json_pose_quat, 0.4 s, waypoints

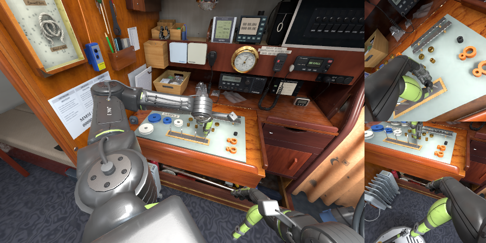R 282 141 63, -42 30 -86, 73 67 -12, 96, tips 15 -12 123, 21 106 124, 4 106 125, -13 107 122, -28 104 102. L 411 446 73, 0 0 -100, -75 -66 0, 10, tips 15 -33 124, 24 -58 126, 6 -58 125, -10 -43 56, -22 -42 51. Base. Head 59 38. Camera 65 77 530, 40 67 -62, 86 -51 0
{"right": {"position": [0.282, 0.141, 0.063], "rotation": [0.263, -0.402, -0.875, -0.051], "gripper": 0.096, "thumb": [0.015, -0.012, 0.123], "index": [0.021, 0.106, 0.124], "middle": [0.004, 0.106, 0.125], "ring": [-0.013, 0.107, 0.122], "little": [-0.028, 0.104, 0.102]}, "left": {"position": [0.411, 0.446, 0.073], "rotation": [0.001, 0.912, -0.409, 0.000], "gripper": 0.010, "thumb": [0.015, -0.033, 0.124], "index": [0.024, -0.058, 0.126], "middle": [0.006, -0.058, 0.125], "ring": [-0.010, -0.043, 0.056], "little": [-0.022, -0.042, 0.051]}, "base": [0.000, 0.000, 0.000], "head": [1.037, 0.672]}

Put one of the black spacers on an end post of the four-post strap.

{"left": {"position": [0.411, 0.446, 0.047], "gripper": 0.000, "thumb": [0.018, -0.042, 0.122], "index": [0.023, -0.052, 0.124], "middle": [0.006, -0.055, 0.124], "ring": [-0.011, -0.042, 0.056]}}
